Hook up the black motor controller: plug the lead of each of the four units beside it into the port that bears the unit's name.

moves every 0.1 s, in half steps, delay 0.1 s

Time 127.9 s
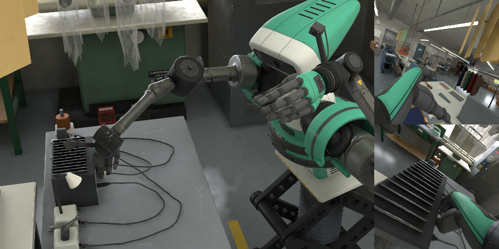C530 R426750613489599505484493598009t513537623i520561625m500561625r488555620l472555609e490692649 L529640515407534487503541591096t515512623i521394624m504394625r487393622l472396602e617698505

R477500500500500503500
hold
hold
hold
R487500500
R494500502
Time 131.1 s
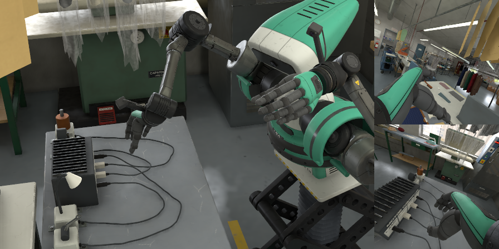C530 R456726618461592498483495598052t515513624i521580625m504580625r487581621l473583609e498661672 L528640514407534487503541591096t515512623i521394624m504394625r487393622l472396602e617698505

R555484508497500512500e518476514
R533492507499500508500
R519496505
R510498503500500500500
hold
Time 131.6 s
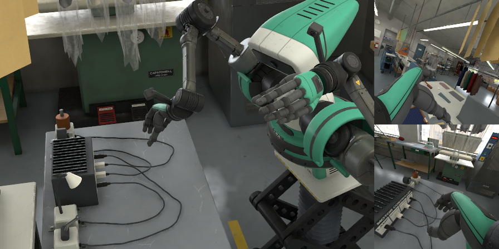C530 R464723620454589497483495598052t515513624i521580625m504580625r487581621l473583609e501657675 L529640514407534487503541591096t515512623i521394624m504394625r487393622l472396602e617698505

hold
hold
hold
hold
hold
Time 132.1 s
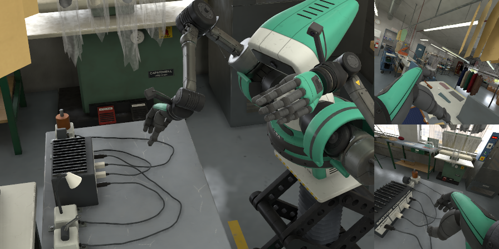C530 R464723620454589497483495598052t515513624i521580625m504580625r487581621l473583609e501657675 L529640514407534487503541591096t515512623i521394624m504394625r487393622l472396602e617698505

hold
hold
hold
hold
hold
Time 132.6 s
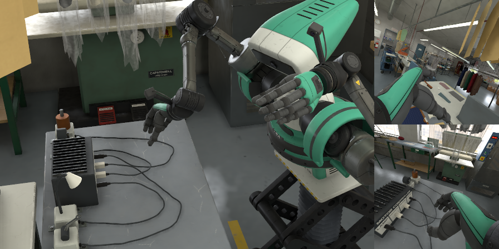C530 R464723620454589497483495598052t515513624i521580625m504580625r487581621l473583609e501657675 L529640514407534487503541591096t515512623i521394624m504394625r487393622l472396602e617698505

done
